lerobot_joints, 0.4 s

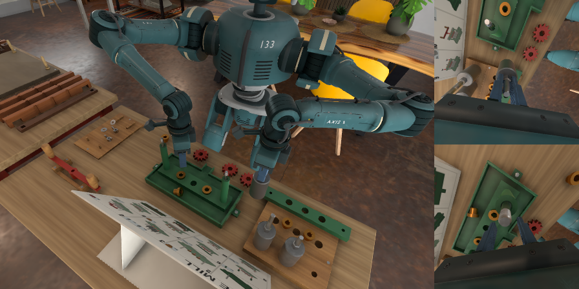R joints 107 27 -117 108 -81 68 130, 415 -91 893, 1 0 -100, -82 -57 0, 44. L joints 96 45 -90 109 95 -92 -28, 431 169 968, 1 -1 -100, -100 5 -1, 16. Torso joints 359. Base. Camera 846 181 1475, -66 -24 -72, -38 92 5
{"right_j1.pos": 107.4, "right_j2.pos": 27.5, "right_j3.pos": -116.8, "right_j4.pos": 108.1, "right_j5.pos": -80.7, "right_j6.pos": 67.9, "right_j7.pos": 130.2, "right_grip.pos": 40, "left_j1.pos": 96.3, "left_j2.pos": 44.7, "left_j3.pos": -89.8, "left_j4.pos": 109.3, "left_j5.pos": 95.4, "left_j6.pos": -92.4, "left_j7.pos": -27.9, "left_grip.pos": 14, "t1.pos": 359.2, "forward.pos": 0.0, "left.pos": 0.0, "turn_left.pos": 0.0}

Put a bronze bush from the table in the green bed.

{"right_j1.pos": 110.8, "right_j2.pos": 34.7, "right_j3.pos": -119.2, "right_j4.pos": 121.0, "right_j5.pos": -84.0, "right_j6.pos": 66.9, "right_j7.pos": 128.4, "right_grip.pos": 40, "left_j1.pos": 96.6, "left_j2.pos": 44.7, "left_j3.pos": -89.6, "left_j4.pos": 109.4, "left_j5.pos": 95.7, "left_j6.pos": -92.7, "left_j7.pos": -27.8, "left_grip.pos": 0, "t1.pos": 359.2, "forward.pos": -0.1, "left.pos": -0.2, "turn_left.pos": 0.0}
